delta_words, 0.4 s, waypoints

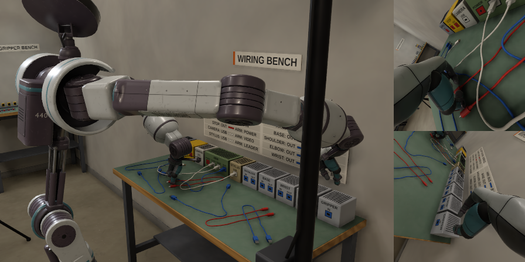R 487 533 1235, 36 92 14, -36 0 93, 14, tips 21 34 153, 23 83 155, 8 54 93. L -145 737 1691, -29 96 -3, 14 1 -99, 10, tips 24 -36 133, 26 -79 135, 9 -54 93. Base. Camera 739, 0 27 96, 100 2 0

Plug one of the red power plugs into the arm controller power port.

R right 0 open 1t500500500i500500500m500500500 L down 1 near 1 close 7t500495500i500505500m500500500 B500500500
